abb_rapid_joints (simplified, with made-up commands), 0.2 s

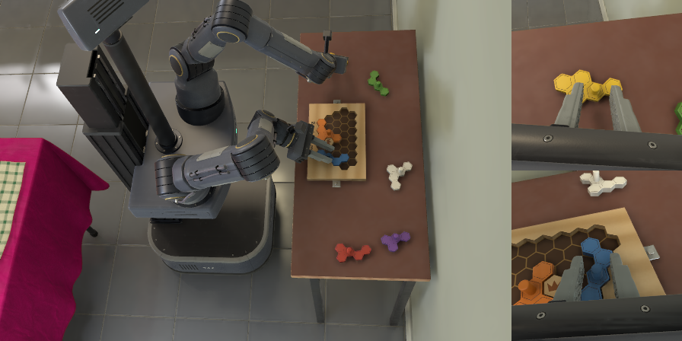R joints -7 49 32 128 55 -77 136, 477 -63 801, 83 -14 -55, -16 -99 1, 30. L joints -45 48 -44 104 134 -49 120, 492 271 814, 17 67 -72, 97 -25 0, 30. Torso joints 379. Base. Camera 519 -868 2386, -14 42 -89, 99 7 -13
T_ROB_R: MoveAbsJ [-6.6,49.4,31.6,128.0,55.3,-76.6,135.8], v10, fine, tool0;
T_ROB_R: g_MoveTo 29.7;
T_ROB_L: MoveAbsJ [-45.1,48.0,-44.3,103.8,134.3,-48.6,119.5], v10, fine, tool0;
T_ROB_L: g_MoveTo 29.7;
Set_torso [378.8];
Set_base [0.0,0.0,0.0];

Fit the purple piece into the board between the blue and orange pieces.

T_ROB_R: MoveAbsJ [-5.1,45.0,32.7,126.7,58.8,-74.1,132.2], v150, fine, tool0;
